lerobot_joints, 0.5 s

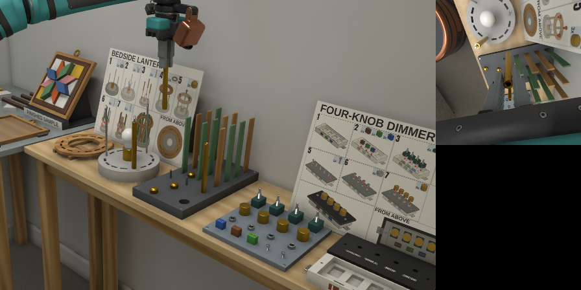R joints 26 12 67 0 101 73, 689 -311 335, 0 0 -100, 99 -16 0, 14. Camera -409 -1043 619, 83 42 -36, 47 -88 7
{"j1.pos": 26.2, "j2.pos": 12.0, "j3.pos": 66.8, "j4.pos": -0.3, "j5.pos": 100.9, "j6.pos": 73.2, "grip.pos": 12}

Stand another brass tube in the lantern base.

{"j1.pos": 18.8, "j2.pos": 12.4, "j3.pos": 66.2, "j4.pos": 0.1, "j5.pos": 101.1, "j6.pos": 80.7, "grip.pos": 8}
